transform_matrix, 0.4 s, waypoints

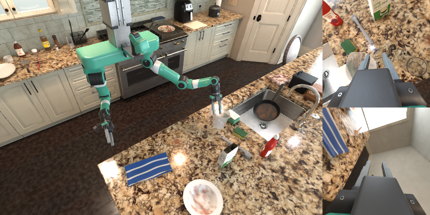R 316 -294 213, 96 -25 -10, 1 -36 93, 34. L 498 476 183, 48 -16 -86, -42 -91 -7, 38. Base. Camera 1055 -431 1159, -59 42 -69, 57 82 0
right matrix: 0.272 0.008 0.962 0.316 0.899 -0.358 -0.251 -0.294 0.342 0.934 -0.104 0.213; gripper: 0.034
left matrix: 0.769 -0.418 0.484 0.498 -0.391 -0.906 -0.160 0.476 0.506 -0.066 -0.860 0.183; gripper: 0.038
base: 0.000 0.000 0.000

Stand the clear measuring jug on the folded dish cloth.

right matrix: 0.269 0.006 0.963 0.318 0.900 -0.357 -0.249 -0.294 0.342 0.934 -0.102 0.214
left matrix: 0.769 -0.418 0.484 0.500 -0.391 -0.906 -0.161 0.474 0.506 -0.066 -0.860 0.182
base: -0.009 0.007 0.026
